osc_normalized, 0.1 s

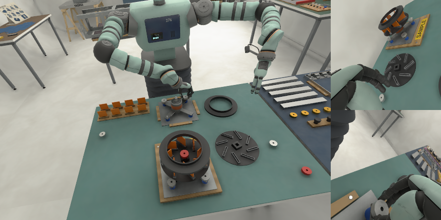R 354 62 41, 0 -1 -100, -21 98 -1, 20, tips 11 22 105, 19 55 106, 4 54 105. L 531 332 172, 0 0 -100, -86 51 0, 48, tips 12 -9 104, 20 -69 105, 5 -69 106. Base. Camera 1098 -89 644, -74 3 -67, 13 99 -10

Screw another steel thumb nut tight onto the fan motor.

[-0.006, -0.006, 0.000, -0.001, 0.002, -0.152, 0.87, 0.000, 0.000, 0.000, 0.000, 0.000, 0.000, 0.000, 0.000, 0.000, 0.000, 0.000, 0.000, 0.000, 0.000, 0.000, -0.19, 0.000, 0.000, 0.000, 0.000, 0.000, 0.000, 0.000, 0.000, 0.000, 0.000, 0.000, 0.000]
